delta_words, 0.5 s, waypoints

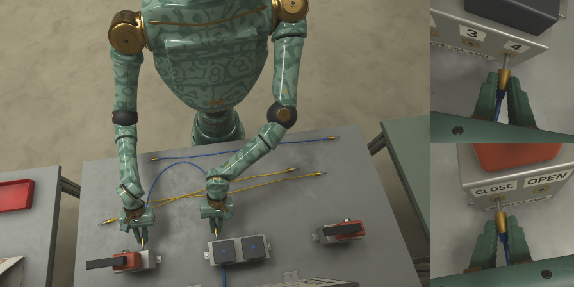R -309 1026 92, 3 77 -63, -99 -7 -13, 14. L -47 1026 126, -6 79 -61, -98 -17 -12, 14. Base. Camera 1083, -4 91 41, 100 5 0

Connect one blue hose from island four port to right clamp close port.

R right 3 near 17 ccw 1 close 14 L right 4 near 17 tipaway 0 close 14 B500500500
